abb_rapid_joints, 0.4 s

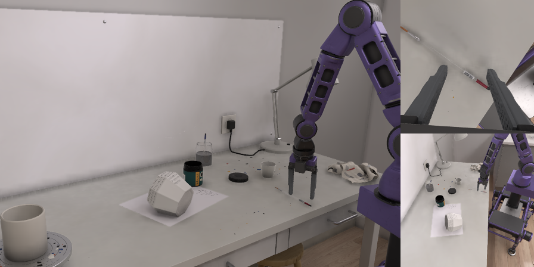R joints 63 25 3 139 -40 17 -65, 146 -302 779, -12 -12 -98, -69 73 0, 60. Torso joints 53. Camera 881 803 1312, -31 -92 -25, -95 31 2
MoveAbsJ [62.8,24.9,2.9,139.3,-40.1,17.1,-64.8], vmax, fine, tool0;
g_MoveTo 60.4;
Set_torso [53.5];

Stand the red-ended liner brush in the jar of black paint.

MoveAbsJ [60.8,26.5,1.0,139.2,-41.3,15.6,-62.6], vmax, fine, tool0;
